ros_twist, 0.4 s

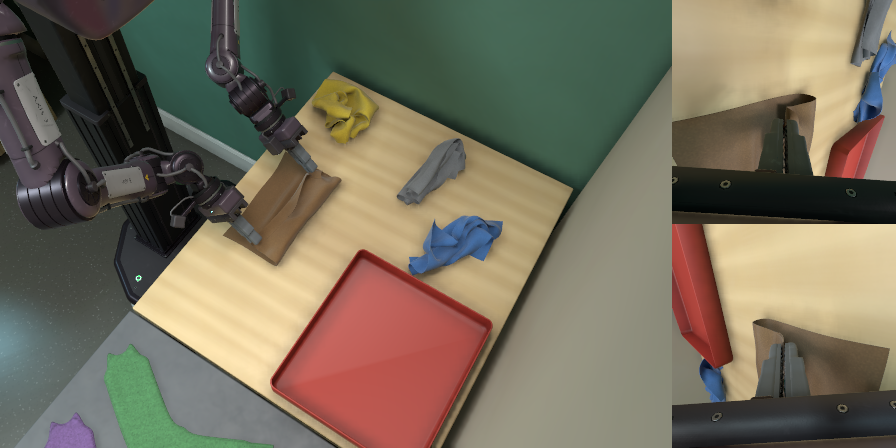R 360 -94 832, 75 -1 -67, -67 0 -75, 2. L 360 122 834, 74 0 -67, 67 0 74, 2. Base. Camera 799 -510 1957, -24 42 -88, 85 53 2

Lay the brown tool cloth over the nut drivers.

right_twist: {linear: {x: 0.001, y: -0.001, z: 0.009}, angular: {x: 0.00, y: 0.01, z: 0.00}}
right_gripper: {position: 0.017}
left_twist: {linear: {x: 0.000, y: 0.000, z: 0.008}, angular: {x: 0.00, y: 0.00, z: 0.00}}
left_gripper: {position: 0.016}
cmd_vel: {linear: {x: 0.000, y: 0.000}, angular: {z: 0.000}}
